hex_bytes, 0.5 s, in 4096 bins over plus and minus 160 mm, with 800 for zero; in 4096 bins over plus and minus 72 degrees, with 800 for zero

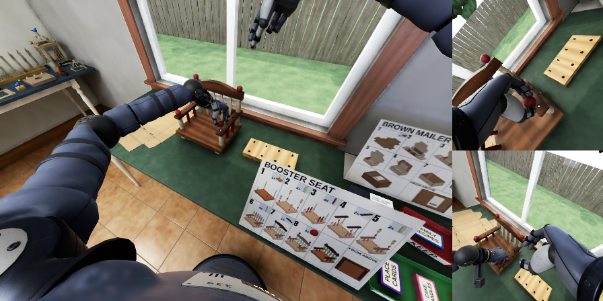R 79 124 517, -38 92 8, 14 -3 99, 26, tips 15 26 124, 24 67 125, 6 67 125, -10 40 66, -21 39 60. L -26 467 574, 0 100 0, -76 1 -65, 23, tips 15 -28 125, 24 -65 125, 6 -66 125, -10 -43 56, -22 -42 51. Base. Head 14 49. Camera 675, 0 76 65, 100 0 0

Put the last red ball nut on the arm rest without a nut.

800800800800800800BAC80080080080080080080080080080080080080080080080D81D88F7F3805800EBC800800800800800800800800800800800800800800800800800800800800
